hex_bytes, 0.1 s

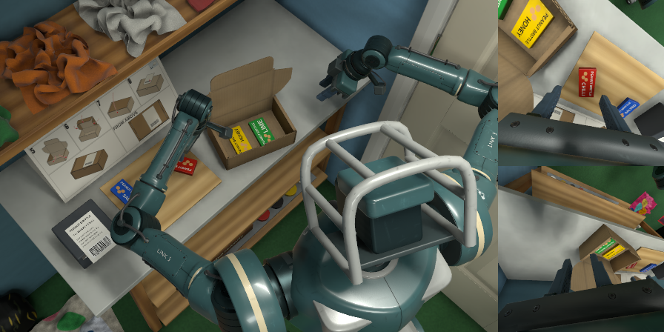R 231 1200 872, -46 88 11, -23 1 -97, 34. L -119 1250 727, -15 98 9, -48 1 -88, 70. Base. Camera 1360, 3 88 47, 100 -3 0

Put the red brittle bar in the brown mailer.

800800800800800800B137EA82A88E7E37FF74A5DC800800800
